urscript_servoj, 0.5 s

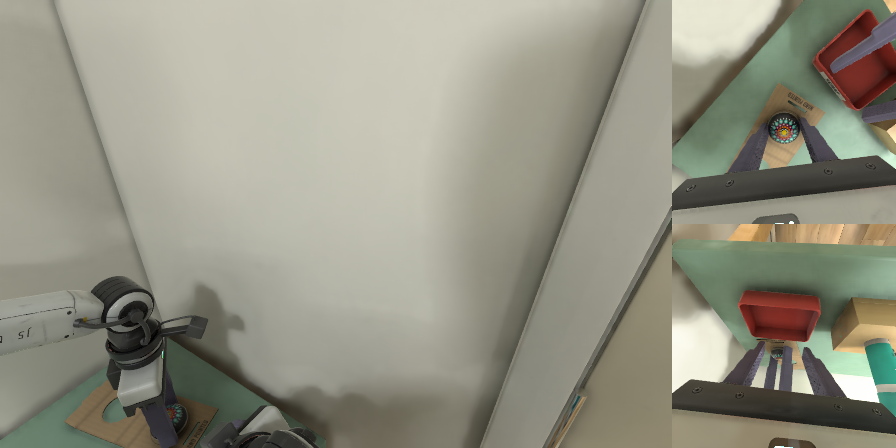R joints 16 -4 -48 107 3 -75 9, 445 134 58, 52 49 -70, -68 73 0, 69. L joints 91 33 -114 78 -84 67 -32, 532 213 18, 0 0 -100, -97 -24 0, 58. Torso joints 372. Base. Camera 160 -15 570, 87 -15 -47, -16 -99 0
servoj([0.2747, -0.0671, -0.8434, 1.8755, 0.0580, -1.3126, 0.1576]) # right
rq_move(118) # right
servoj([1.5816, 0.5725, -1.9872, 1.3692, -1.4689, 1.1696, -0.5536]) # left
rq_move(139) # left
set_torso([0.372])
set_base([0.000, 0.000, 0.0000])

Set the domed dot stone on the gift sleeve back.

servoj([1.5795, 0.5695, -1.9865, 1.3628, -1.4656, 1.1726, -0.5562]) # left
rq_move(108) # left
set_base([0.000, 0.000, -0.0001])
